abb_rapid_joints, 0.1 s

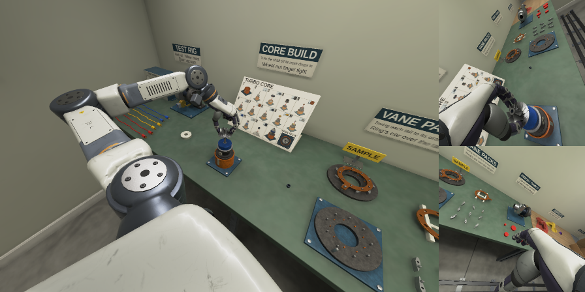R joints -43 72 88 114 90 -98 7, 343 -523 1175, 0 0 -100, 100 0 0, 96, tips 15 -12 123, 21 106 124, 4 106 125, -13 107 122, -28 104 102. L joints 84 108 -77 116 114 -64 -32, 376 455 1063, 1 0 -100, -80 60 -1, 36, tips 15 -20 124, 24 -71 125, 6 -71 125, -10 -43 56, -22 -42 51. Torso joints 706. Base. Head 57 43. Camera 95 69 1422, 40 61 -69, 84 -54 0
T_ROB_R: MoveAbsJ [-42.8,72.1,87.9,114.5,90.3,-98.2,6.7], vmax, fine, tool0;
T_ROB_R: g_MoveTo 96.0;
T_ROB_R: Set_thumb [14.9,-12.0,123.1];
T_ROB_R: Set_index [21.1,105.6,124.2];
T_ROB_R: Set_middle [3.9,106.3,125.3];
T_ROB_R: Set_ring [-12.6,106.7,121.6];
T_ROB_R: Set_little [-28.1,104.4,102.2];
T_ROB_L: MoveAbsJ [84.4,108.4,-76.6,115.8,114.0,-63.9,-32.4], vmax, fine, tool0;
T_ROB_L: g_MoveTo 36.5;
T_ROB_L: Set_thumb [15.3,-19.6,124.2];
T_ROB_L: Set_index [23.5,-71.5,125.5];
T_ROB_L: Set_middle [6.3,-70.7,125.1];
T_ROB_L: Set_ring [-10.4,-43.1,55.6];
T_ROB_L: Set_little [-21.9,-41.8,50.8];
Set_torso [705.8];
Set_base [0.0,0.0,0.0];
Set_head [57.0,43.3];

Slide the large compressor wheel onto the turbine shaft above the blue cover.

T_ROB_L: MoveAbsJ [84.2,108.3,-77.0,115.4,114.2,-63.6,-32.9], vmax, fine, tool0;
T_ROB_L: g_MoveTo 21.7;
T_ROB_L: Set_thumb [16.1,-30.5,122.2];
T_ROB_L: Set_index [22.9,-66.1,124.5];
T_ROB_L: Set_middle [6.3,-64.1,123.1];
T_ROB_L: Set_ring [-10.7,-43.4,55.4];
T_ROB_L: Set_little [-21.5,-41.8,50.8];
Set_base [0.0,-0.1,0.0];
Set_head [56.9,43.3];
